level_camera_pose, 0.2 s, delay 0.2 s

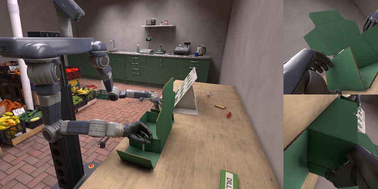R 34 443 590, 85 43 -30, 34 -3 94, 0, tips 14 41 124, 21 53 125, 3 54 126, -13 46 121, -28 49 110. L 138 464 918, 24 60 -76, -18 80 57, 53, tips 14 -13 124, 21 -81 125, 4 -81 125, -13 -82 122, -28 -85 109. Base. Camera 503, 0 34 94, 100 -1 0
R509611398585543470534497594000t500500500i500500500m500500500r500500500l500500500 L534616480524560424482580557053t500500500i500500500m500500500r500500500l500500500 B500500500

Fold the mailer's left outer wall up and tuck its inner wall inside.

R508615398585544471533498594000t505528486i499485493m501490496r501501501l500501500 L533615476525558422483582555056t501503500i500499501
